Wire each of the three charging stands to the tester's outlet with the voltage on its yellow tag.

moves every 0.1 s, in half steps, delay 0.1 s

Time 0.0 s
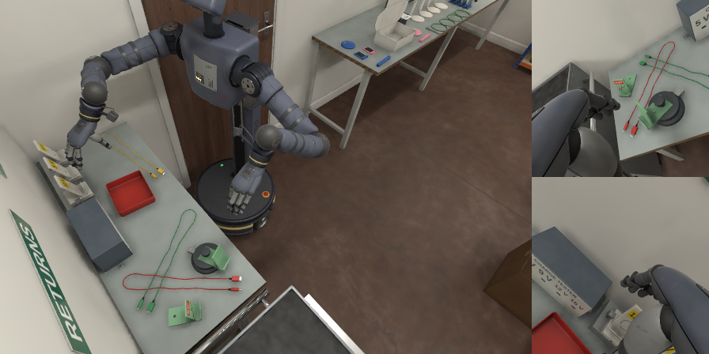C553 R360702428500600500438500422096t515488623i521606624m504606625r487607622l472604602e344677518 L488705390500600500562500578096t515512623i521394624m504394625r487393622l472396602e555704446

hold
R500494500 L500494500
R500480500e500482500 L500480500e500480500
R500466500e500464500 L500466500e499466502
R501462503e499460502 L499462502e499462502
R501472503e499470502 L501470503e500470500
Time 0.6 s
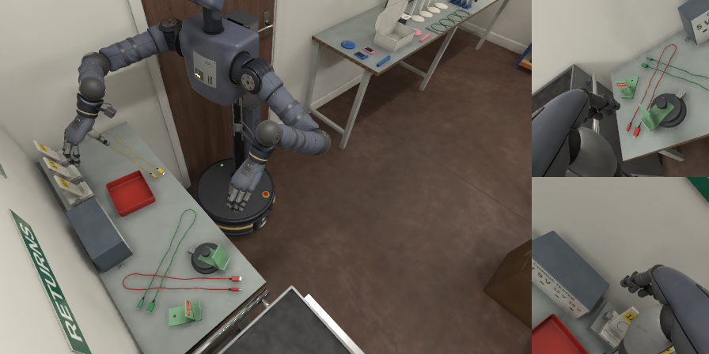C553 R360696428500600500438500421096t515488623i521606624m504606625r487607622l472604602e344671518 L488698390500600500562500578096t515512623i521394624m504394625r487393622l472396602e555698446

R500484500 Le502484501
R498496499
L498500499
hold
hold
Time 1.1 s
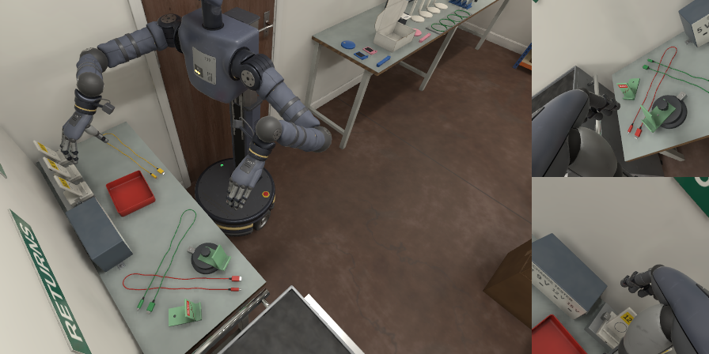C553 R359694428500600500438500422096t515488623i521606624m504606625r487607622l472604602e344669519 L488696390500600500562500578096t515512623i521394624m504394625r487393622l472396602e555696446

hold
Ri499500500m500495500r500499500
Ri497500500m500471496r500482501l500495503
Ri495500500m501446477r501452490l503467506
Ri495500500m502447460r502437461l507440489
Rm502468455r502455449l507442460
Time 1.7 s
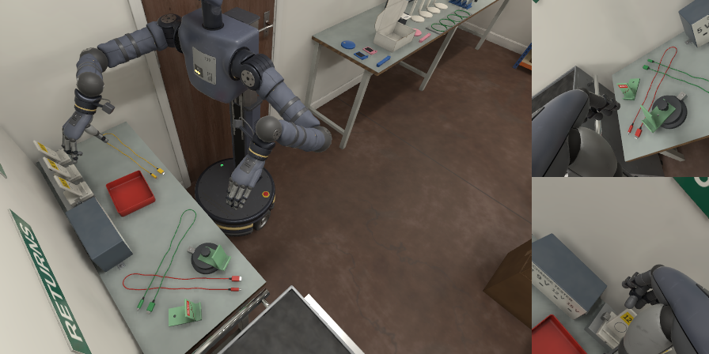C553 R359694428500600500438500422077t515488623i516605624m505554604r488558610l476570608e344669519 L488696390500600500562500578096t515512623i521394624m504394625r487393622l472396602e555696446

Rr501481459l502470454
Rm500499489r501498483l500494469
Rm500499496l501501489
Rr500501495l501500496
hold
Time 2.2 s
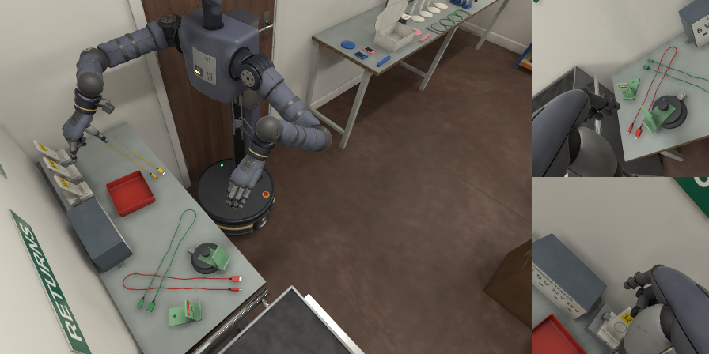C553 R359694428500600500438500422072t515488623i515605624m506544575r490540569l479539561e344669519 L488696390500600500562500578096t515512623i521394624m504394625r487393622l472396602e555696446

Rr500501497
Rr500500499
hold
B500500502
B500500506
B500500513
B500500520
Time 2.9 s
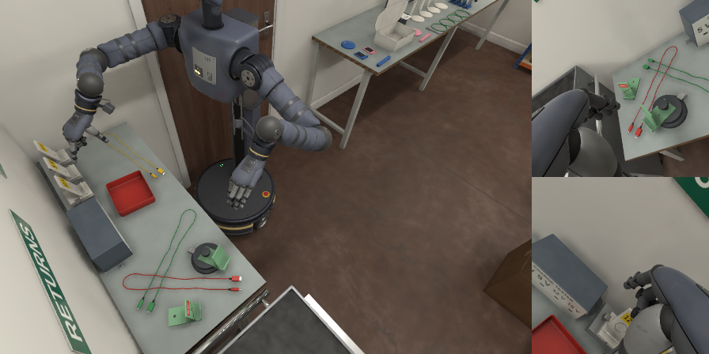C553 R361694427500600500439500421072t515488623i515605624m506543574r490540566l479539560e344669516 L489696390500600500561500579096t515512623i521394624m504394625r487393622l472396602e556696448

B500500526
R504500498 L504500500 B500500531
B500500537
B500500543
B500500549
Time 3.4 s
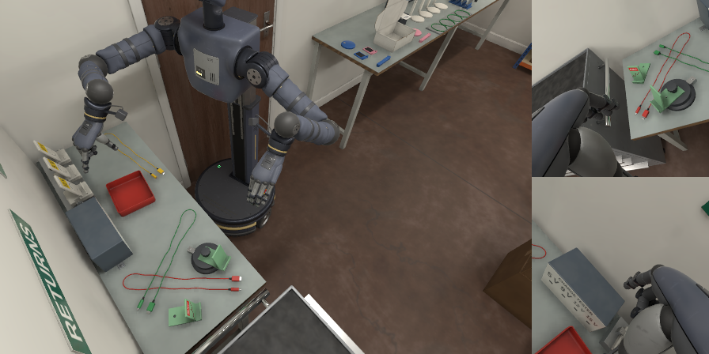C553 R375694415500600500448500414072t515488623i515605624m506543574r490540566l479539560e349669501 L508696394500600500552500586096t515512623i521394624m504394625r487393622l472396602e568696460

B500500554
R502498501 B500500558
L502500501 B500500562
B500500567
L502498501 B500500571
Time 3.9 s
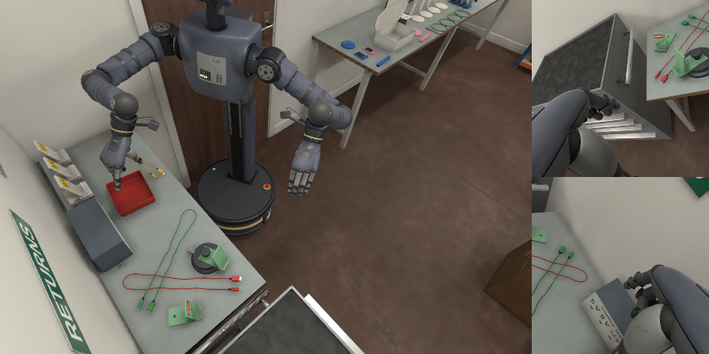C553 R410694397500600500471500404072t515488623i515605624m506543574r490540566l479539560e362669476 L543697409500600500529500596096t515512623i521394624m504394625r487393622l472396602e585696485

B500500574
R503500499 L502500501 B500500577
B500500580
B500500582
R499498502 B500500583
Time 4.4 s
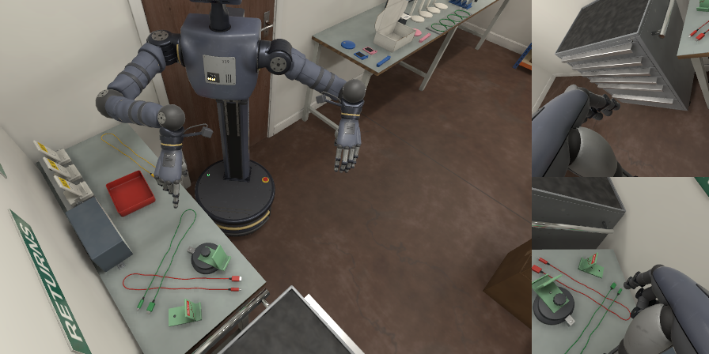C553 R451694387500600500497500400072t515488623i515605624m506543574r490540566l479539560e387669449 L576697434500600500503500600096t515512623i521394624m504394625r487393622l472396602e597696523

B500500584
B500500585
B500500586
B500500585
B500500584
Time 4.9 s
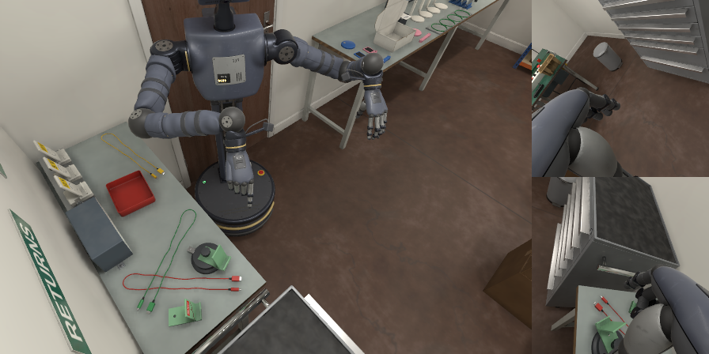C553 R506694392500600500531500405072t515488623i515605624m506543574r490540566l479539560e421669429 L608697479500600500469500595096t515512623i521394624m504394625r487393622l472396602e597696565

B500500583
B500500582
B500500580
B500500577
B500500573
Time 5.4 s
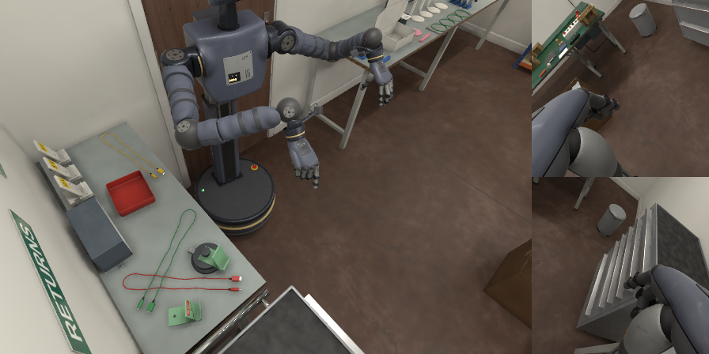C553 R551694412500600500559500419072t515488623i515605624m506543574r490540566l479539560e459669421 L622697525500600500441500581096t515512623i521394624m504394625r487393622l472396602e585696604

B500500570
B500500566
B500500562
R498500499 B500500557
B500500552
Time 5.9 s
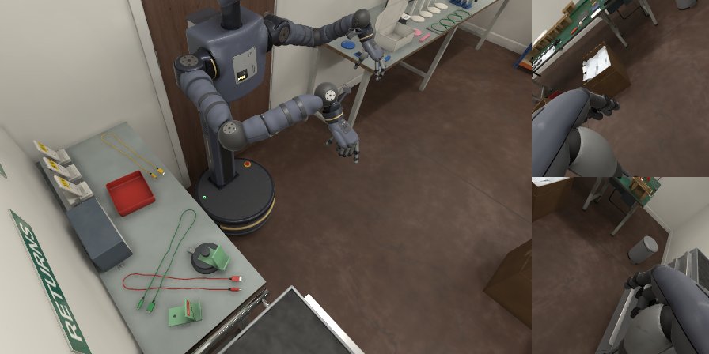C553 R578694434500600500575500434072t515488623i515605624m506543574r490540566l479539560e489669423 L622697561500600500425500566096t515512623i521394624m504394625r487393622l472396602e567696632

L499498497 B500500547
B500500542
B500500536
R498500499 B500500530
B500500524
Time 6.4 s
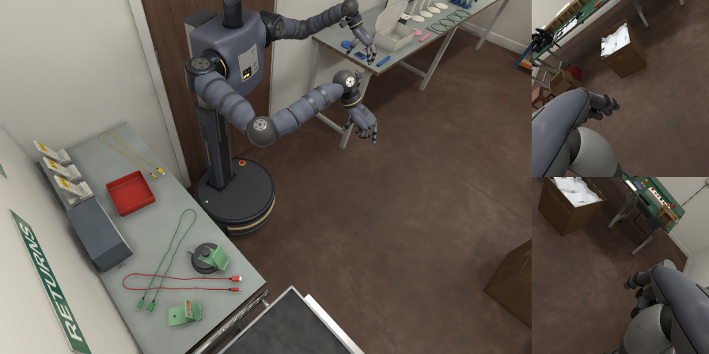C553 R595694455500600500585500448072t515488623i515605624m506543574r490540566l479539560e507669428 L617696587500600500415500552096t515512623i521394624m504394625r487393622l472396602e553696646

R498500496 L499500497 B500500518
B500500511
hold
L499498497 B506500501
B517500500
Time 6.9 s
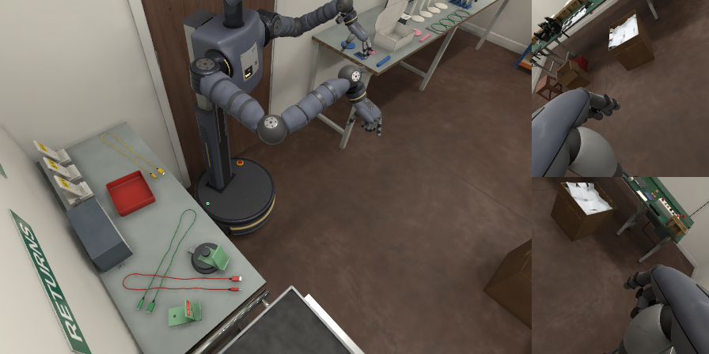C553 R599694460500600500587500451072t515488623i515605624m506543574r490540566l479539560e512669429 L616696592500600500413500549096t515512623i521394624m504394625r487393622l472396602e550696649

B532500500
R509506494 B544500499
B553500499
B558500499
B560500500
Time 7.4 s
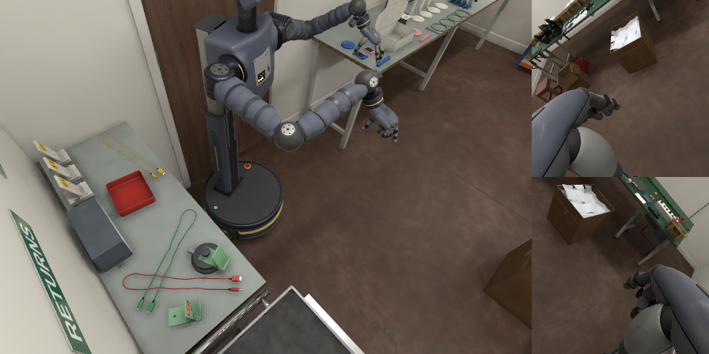C553 R617694449500600500587500451072t515488623i515605624m506543574r490540566l479539560e533669417 L635697582500600500413500549096t515512623i521394624m504394625r487393622l472396602e571696637

B557500500
B551500500
B541500500
B528500500
B514500500
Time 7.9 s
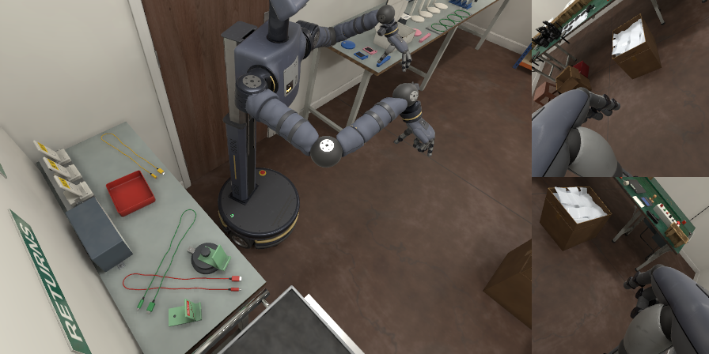C553 R642695435500600500587501451072t515488623i515605624m506543574r490540566l479539560e555669405 L659697568499600500413499549096t515512623i521394624m504394625r487393622l472396602e593696625

B503500497
B499500492
B499500484
B500500476
R504504493 B500500469
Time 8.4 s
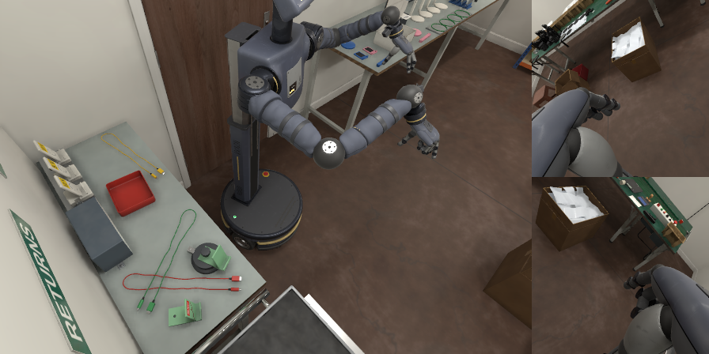C553 R639693431500600500586500448072t515488623i515605624m506543574r490540566l479539560e550669403 L661696563500600500414500552096t515512623i521394624m504394625r487393622l472396602e598696621

L502500494 B500500462
B500500456
R496498500 B500500449
B500500444
R499502497 B500500438
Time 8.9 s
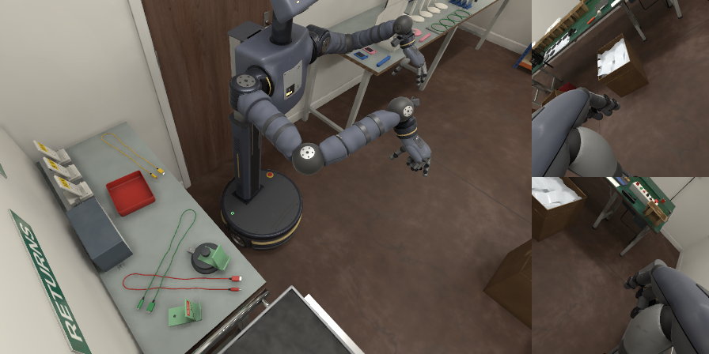C553 R623694410500600500576500435072t515488623i515605624m506543574r490540566l479539560e529669397 L666696537500600500424500565096t515512623i521394624m504394625r487393622l472396602e614696604

B500500433
L499500497 B500500429
R497498501 B500500426
R497498501 B500500422
B500500419
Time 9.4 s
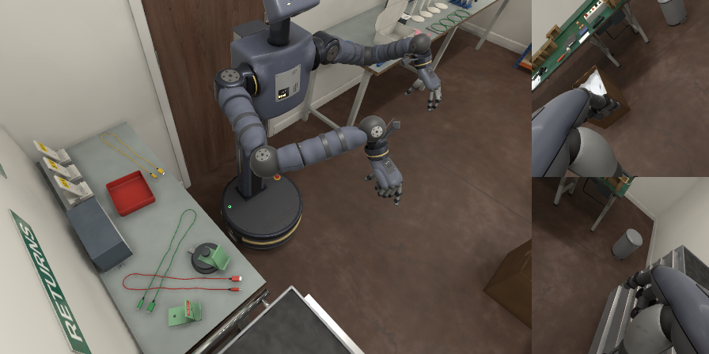C553 R590694384500600500556500417072t515488623i515605624m506543574r490540566l479539560e495669397 L665696495500600500444500583096t515512623i521394624m504394625r487393622l472396602e633695572

B500500417
B500500417
B500500416
B500500416
B500500417
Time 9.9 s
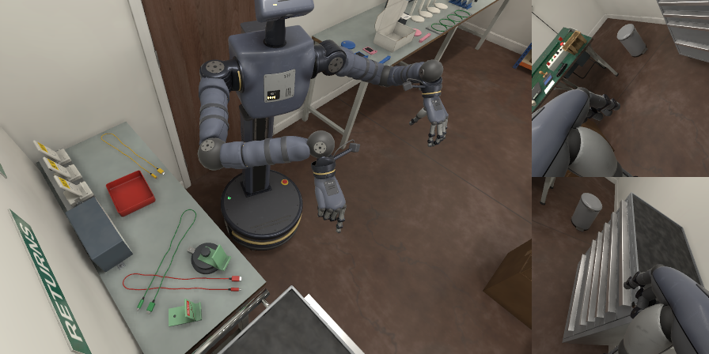C553 R539694365500600500525500403072t515488623i515605624m506543574r490540566l479539560e457669407 L647696444500600500475500597096t515512623i521394624m504394625r487393622l472396602e643695531

B500500419
B500500421
B500500423
B500500427
B500500432
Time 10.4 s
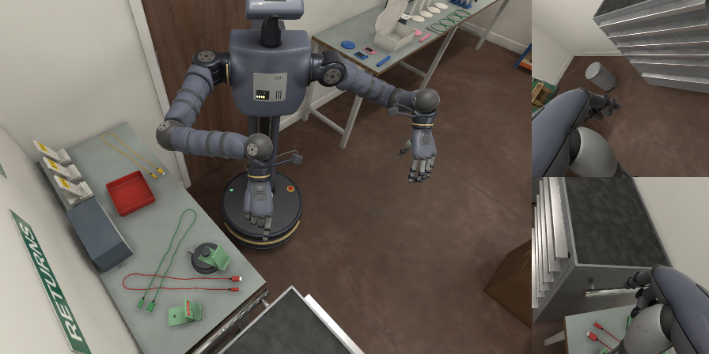C553 R492694363500600500496500400072t515488623i515605624m506543574r490540566l479539560e426669428 L618696407500600500505500600096t515512623i521394624m504394625r487393622l472396602e640695492

B500500437
B500500441
B500500447
L502500501 B500500453
R502500501 B500500460
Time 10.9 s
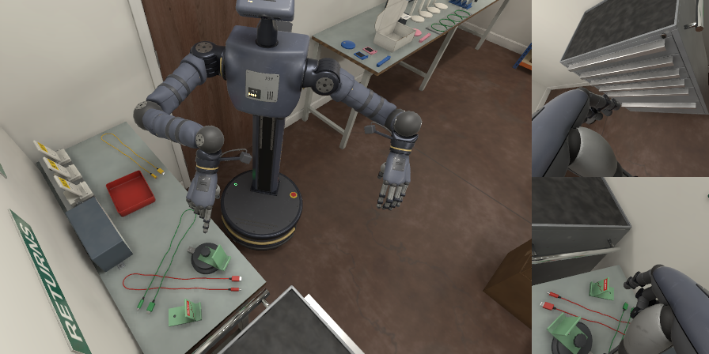C553 R461694370500600500476500403072t515488623i515605624m506543574r490540566l479539560e408669448 L594696388500600500524500597096t515512623i521394624m504394625r487393622l472396602e631695465

R503500499 L503500502 B500500467
B500500474
B500500481
R502498501 B500500489
R503498499 L502500501
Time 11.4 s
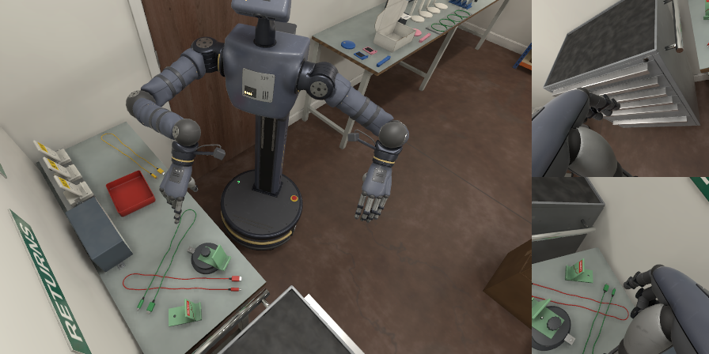C553 R446694376500600500466500406072t515488623i515605624m506543574r490540566l479539560e402669457 L580696380500600500534500594096t515512623i521394624m504394625r487393622l472396602e626696454

hold
L502500501
hold
hold
hold
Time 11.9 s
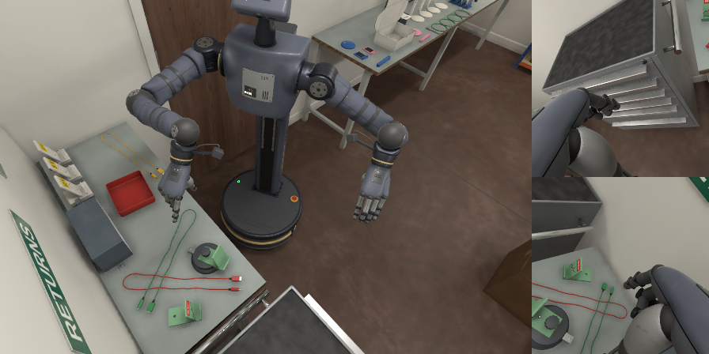C553 R446694376500600500466500406072t515488623i515605624m506543574r490540566l479539560e402669457 L580696380500600500534500594096t515512623i521394624m504394625r487393622l472396602e625696454

hold
hold
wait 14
R502502501499500497500
R509506501501500491500
R517510504500502481500
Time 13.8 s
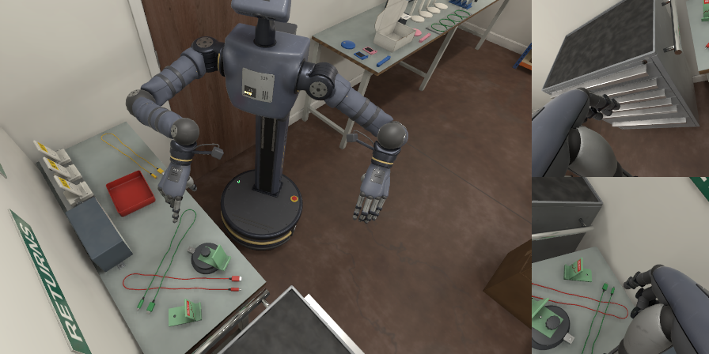C553 R447694376503600500466501406072t515488623i515605624m506543574r490540566l479539560e402670457 L580696380500600500534500594096t515512623i521394624m504394625r487393622l472396602e625696454

R527514506499504471500e493518507
R535516508500504462500e488518511
R543514511502506452500e486524515
R548512514504510441500e486536517
R554504516506514431500e482540524
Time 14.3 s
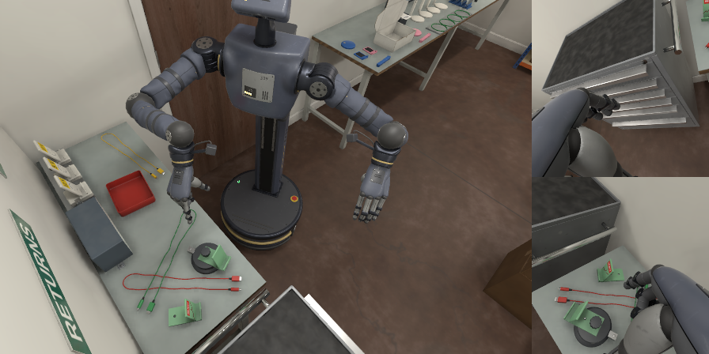C553 R461698378547588500464520409072t515488623i515605624m506543574r490540566l479539560e399676461 L580696380500600500534500594096t515512623i521394624m504394625r487393622l472396602e626696454

R556494519509518423500e483544527
R552478523514520414500e479546534
R543464522520524406500e478546538
R529448521527528398500e479550544
R509434520533530393500e479554551
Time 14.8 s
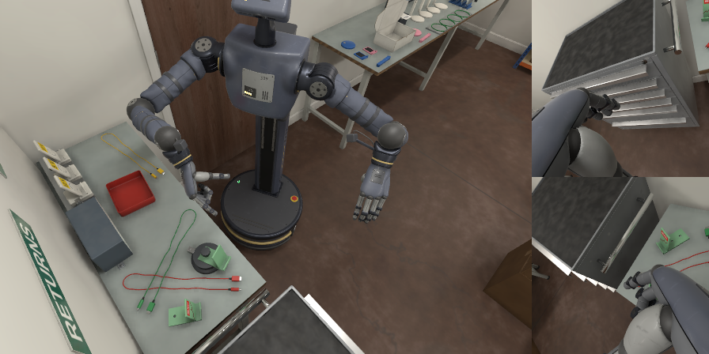C553 R474686384597522493480562424072t515488623i515605624m506543574r490540566l479539560e394689470 L580696380500600500534500594096t515512623i521394624m504394625r487393622l472396602e625696454

R485424516539532387500e479554555
R456420513545532381500e480552561
R428422509550532377500e481550566
R401430506555530373500e483546572
R376446504557528370500e484542573
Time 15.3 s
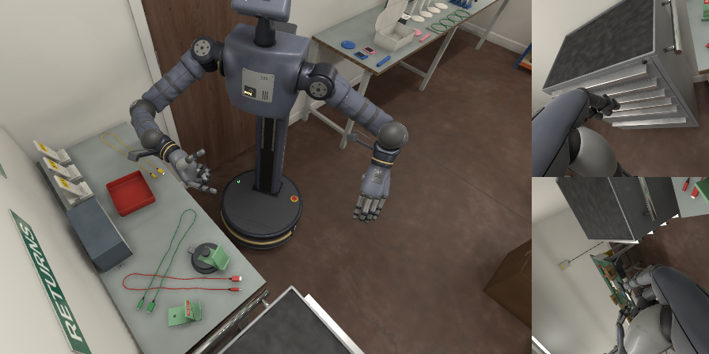C553 R458664385568440458541579454072t515488623i515605624m506543574r490540566l479539560e388702487 L580696380500600500534500594096t515512623i521394624m504394625r487393622l472396602e625696454

R355466505558524368500e487538577
R344492507559522367500
R339518514557520366500
R341542522553520365500
R350564530550520366500
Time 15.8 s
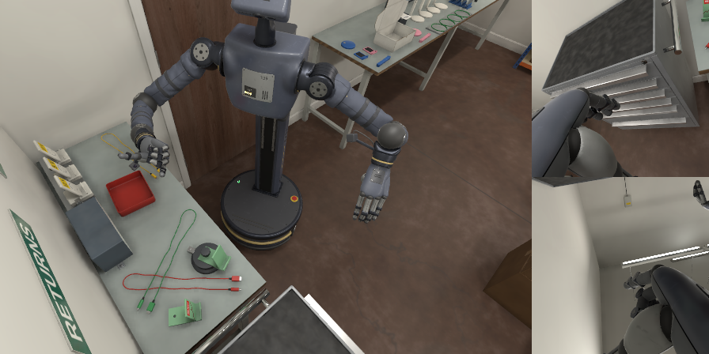C553 R409666387466459415593496464072t515488623i515605624m506543574r490540566l479539560e384708508 L580696380500600500534500594096t515512623i521394624m504394625r487393622l472396602e625696454

R368582539546522368500
R388594550543524373500
R409600558540526378500e493494571
R429600566537528386500e491484566
R448594571535530397500e492480561
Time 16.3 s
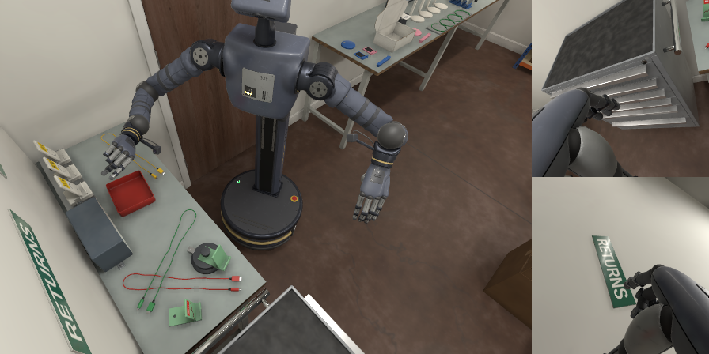C553 R382696402451548428535435433072t515488623i515605624m506543574r490540566l479539560e382707528 L580696380500600500534500594096t515512623i521394624m504394625r487393622l472396602e625696454

R467584574534532406500e492476554
R483574575533532414500e490472546
R496564573531532425500e489468540
R505554570530530434500e489466536
R512544567529530443500e490466527
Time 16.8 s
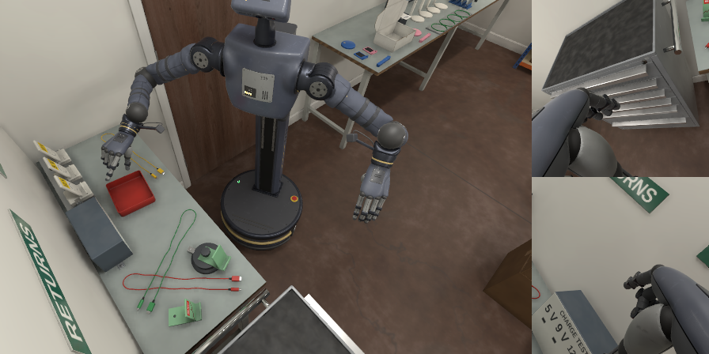C553 R380714421483588456473452416072t515488623i515605624m506543574r490540566l479539560e379700541 L580696380500600500534500594096t515512623i521394624m504394625r487393622l472396602e625696454

R519538564527528451500e491468525
R521532561527524458500e492470521
R519524552524520466500e493474519
R519518545521518471500e494474510
R517514537518516479500
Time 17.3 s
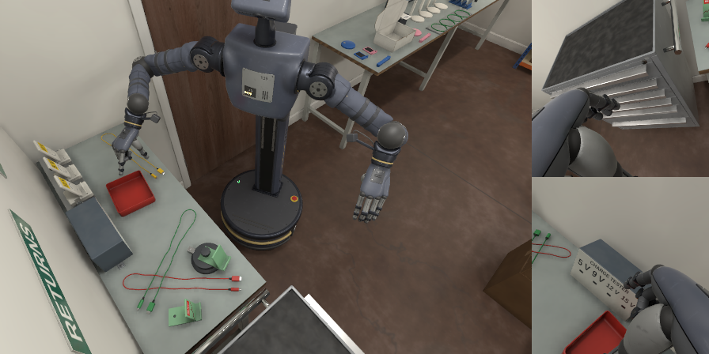C553 R387723439513597479441491420072t515488623i515605624m506543574r490540566l479539560e377692547 L580696380500600500534500594096t515512623i521394624m504394625r487393622l472396602e625696454

R514510530515512484500
R510506521509508489500
R504504512506504494500
hold
hold
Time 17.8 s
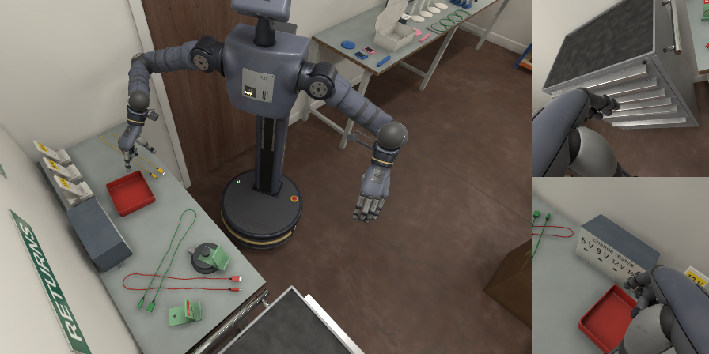C553 R389724443519597485437500422072t515488623i515605624m506543574r490540566l479539560e377690548 L580696380500600500534500594096t515512623i521394624m504394625r487393622l472396602e625696454

R500500500
hold
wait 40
R500514512t500507502i500487502
R498528525t500512501i500483498
R500536533t500511501i500484496
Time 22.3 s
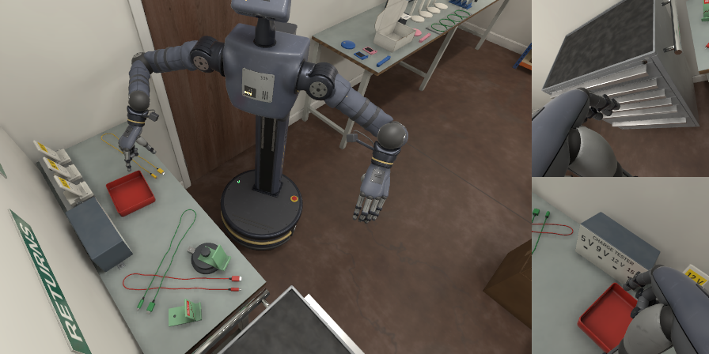C553 R389728446519597485437500422055t515497625i515590624m506543574r490540566l479539560e378691551 L580696380500600500534500594096t515512623i521394624m504394625r487393622l472396602e625696454

R499538535t500510499i500488487
R498538537500502500500t500509495i501488485
R498538537t500511488i501490488
R499540535t500512483i501490494e531516541
R499540535t500510487i500498499
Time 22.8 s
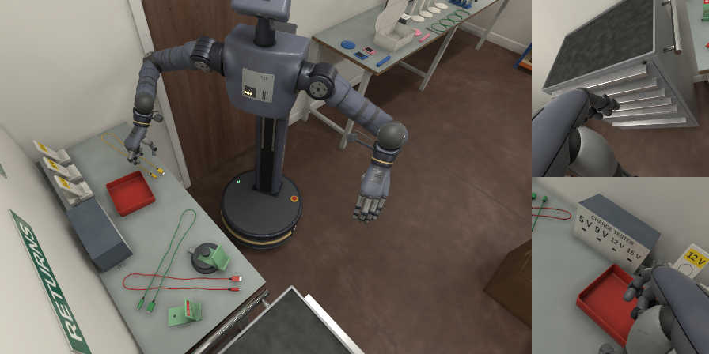C553 R389738455519597484436500423032t516512614i516574608m506543574r490540566l479539560e386697562 L580696380500600500534500594096t515512623i521394624m504394625r487393622l472396602e625696454

R498540537t501511493i501496500
R498540537t500503500i501496499
R497540534500502500500t501513496i503484494m500500498r500500498l500501498
R497540534t501502499i500499500m500501500r500499500l501500500
R498542532t501502499m500500501r500500501
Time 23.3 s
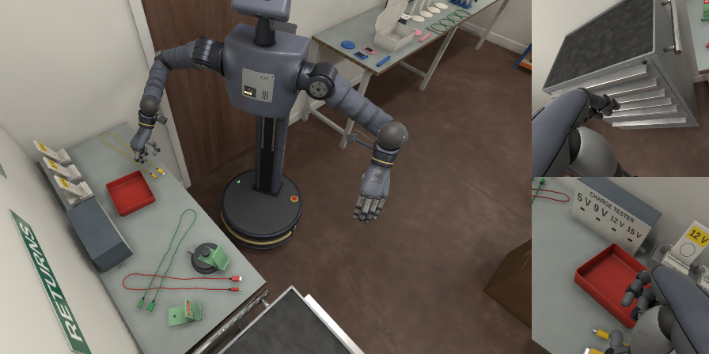C553 R388749465519597484436500423012t517526606i519563605m506543573r490540565l479539559e396700572 L580696380500600500534500594096t515512623i521394624m504394625r487393622l472396602e625696454

R499544528t500499500i499504502m500500501r500500501l500500501
R498548525t500499500i499503501
R500548522
R499546516
R499544513
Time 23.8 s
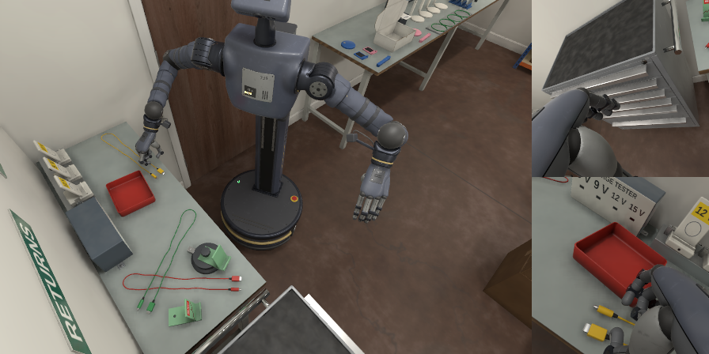C553 R388761471519597484436500423018t517524606i517570608m506543574r490540566l478539560e403703577 L580696380500600500534500594096t515512623i521394624m504394625r487393622l472396602e625696454

R499536509
R500526507
R501512503
hold
R500500500
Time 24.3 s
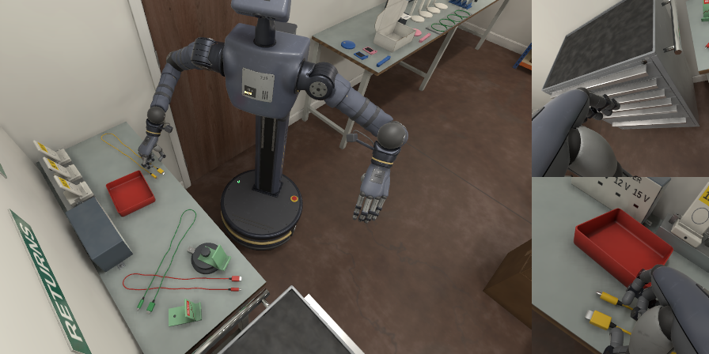C553 R388767472519597484436500423018t517524606i517570608m506543574r490540566l478539560e405705577 L580696380500600500534500594096t515512623i521394624m504394625r487393622l472396602e625696454

hold
R501502498
R514508490
R528514478500498500500e504524483
R538520470500496500500
R542524467500496500500
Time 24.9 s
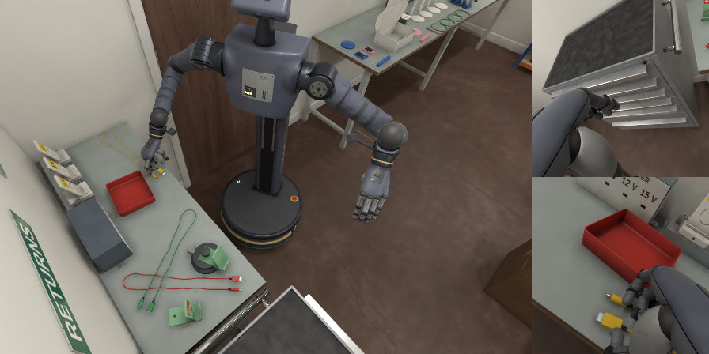C553 R393770468519597485437500423018t517524606i517570608m506543574r490540566l478539560e406710574 L580696380500600500534500594096t515512623i521394624m504394625r487393622l472396602e625696454

R536528473
R523530482500498500500
R513526491
R504522498
hold
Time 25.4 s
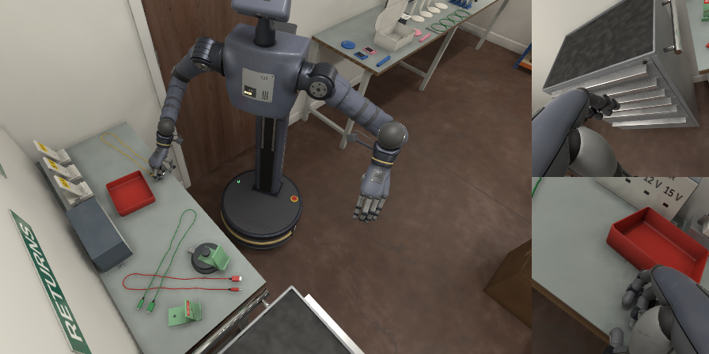C553 R399778464519597485438500422018t517524606i517570608m506543574r490540566l478539560e410717570 L580696380500600500534500594096t515512623i521394624m504394625r487393622l472396602e625696454

R500504500
hold
hold
R500502500
R500504500
R500504500
R500506500
hold
Rt500501501
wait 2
R491504506
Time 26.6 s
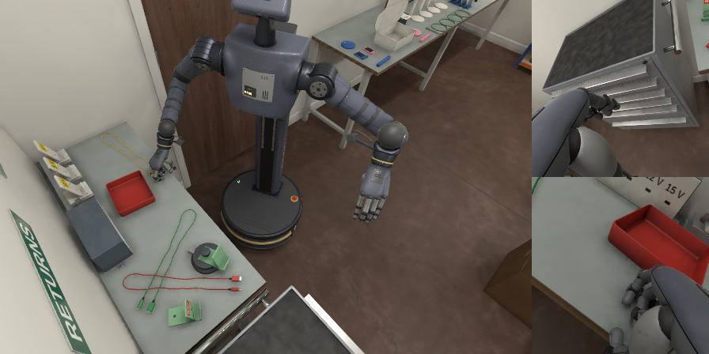C553 R399778464519597485438500422018t517524606i517570607m506543574r490540566l478539560e410717570 L580696380500600500534500594096t515512623i521394624m504394625r487393622l472396602e625696454

R484502511i500500501
R479502515t499500501
R479502518
R479502518
R479502518
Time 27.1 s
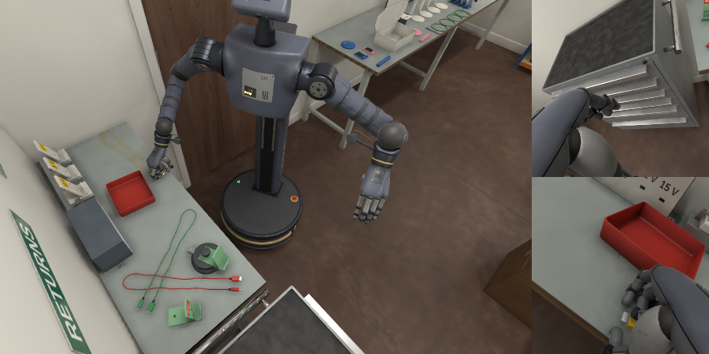C553 R394778467519597485438500421017t517524607i517570608m506543574r490540566l478539560e408713572 L580696380500600500534500594096t515512623i521394624m504394625r487393622l472396602e625696454

R479502518
R480504516t499499500
R484506514
R488506511
R493506507
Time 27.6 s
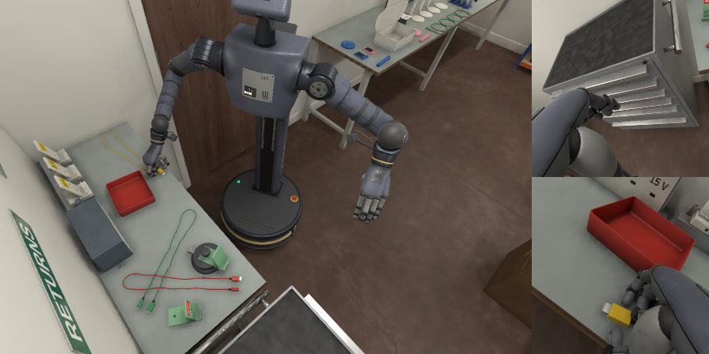C553 R390778470519597485438500421017t517524606i517570608m506543574r490540566l478539560e406709574 L580696380500600500534500594096t515512623i521394624m504394625r487393622l472396602e625696454

R495506504t498499501i499501500
hold
hold
hold
hold
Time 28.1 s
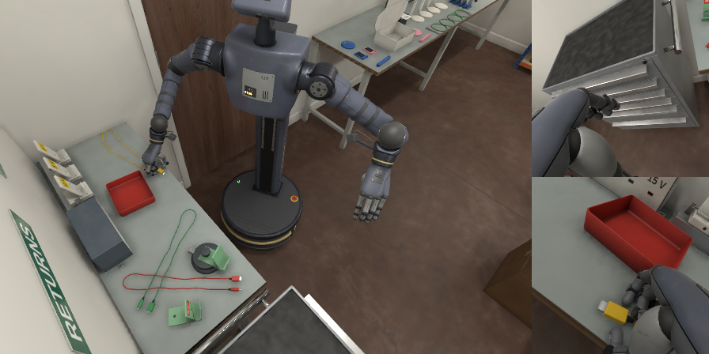C553 R389778471519597485438500422018t517524606i517570608m506543574r490540566l478539560e405709574 L580696380500600500534500594096t515512623i521394624m504394625r487393622l472396602e625696454

Ri500499500
Rt500505500i501495500
hold
Ri501495500
Ri500495500
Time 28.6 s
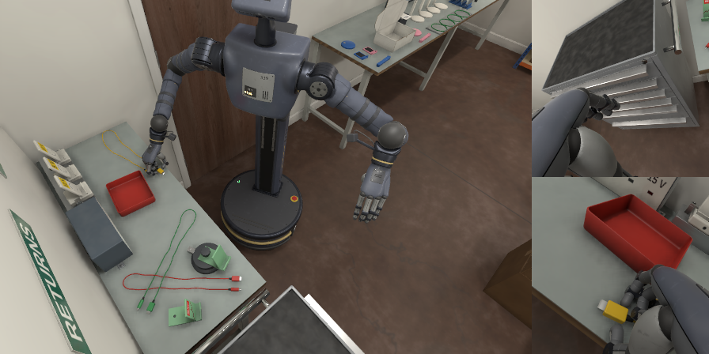C553 R389778471519597485438500422012t518528606i518565608m506543574r490540566l478539560e405709574 L580696380500600500534500594096t515512623i521394624m504394625r487393622l472396602e625696454

Ri500495500
Rt499502500i500495500
Rt500503500i501495500
Rt500504500i501495500
Rt500506498i501494497r500500499
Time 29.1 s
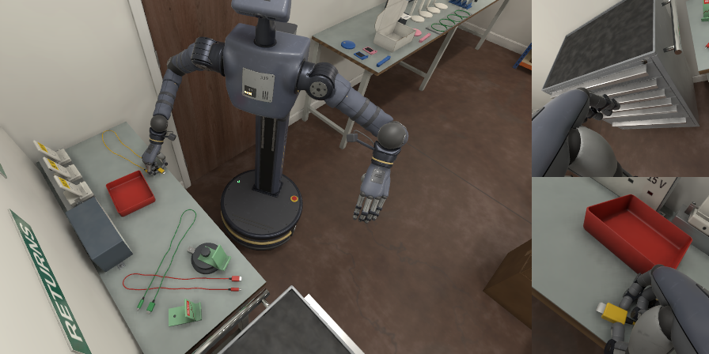C553 R389778471519597485438500422007t518530606i518560608m506543574r490540566l478539560e405709574 L580696380500600500534500594096t515512623i521394624m504394625r487393622l472396602e625696454

Rt502518491i503484489m500500498r500500497l501500498
Rt504528483i506475480m500500497
Rt504529480i507473477m500500497r500500497l501500497
Rt503530479i506471477m500500497r500500497
Ri507472477m500500497l501500498
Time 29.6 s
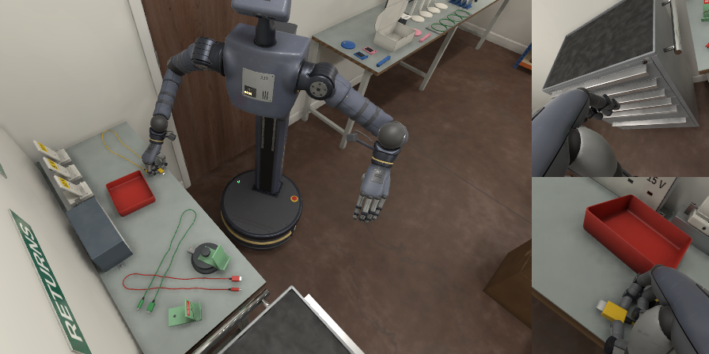C553 R389778471519597485438500421005t519532607i518560608m506543570r490540563l479539557e405709574 L580696380500600500534500594096t515512623i521394624m504394625r487393622l472396602e625696454

Rt502529480i507472478m500500497r500500497l501500498
Rt502527481i507472479m500500497l500500498
Rt502526482i507473480m500500497r500501497l500500498
Ri506473480m500500497r500501497l500500498
R500504500t501525483i506474481m500500497l500501498
